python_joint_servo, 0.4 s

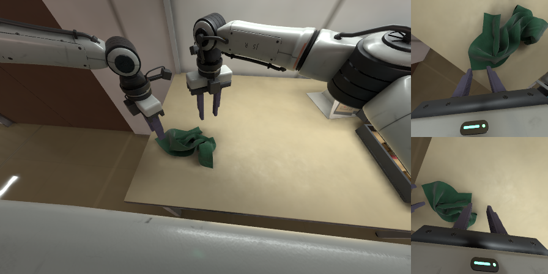R joints 95 0 -95 62 -83 88 -146, 518 34 892, 0 0 -100, 46 -89 0, 44. L joints 116 44 -123 110 103 -71 17, 430 212 871, 0 0 -100, -66 -75 0, 44. Torso joints 309. Base. Head 6 54. Camera 142 7 1267, 58 6 -81, 10 -100 0
right.servo_j([1.661, -0.002, -1.659, 1.082, -1.449, 1.538, -2.545])
right.gripper.move(0.044)
left.servo_j([2.018, 0.770, -2.144, 1.927, 1.792, -1.237, 0.305])
left.gripper.move(0.044)
torso.move(0.309)
base.move(0.000, 0.000, 0.000)
head.move(0.100, 0.950)

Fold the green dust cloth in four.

right.servo_j([1.662, -0.001, -1.659, 1.083, -1.449, 1.538, -2.545])
left.servo_j([1.938, 0.758, -2.168, 1.918, 1.718, -1.172, 0.327])
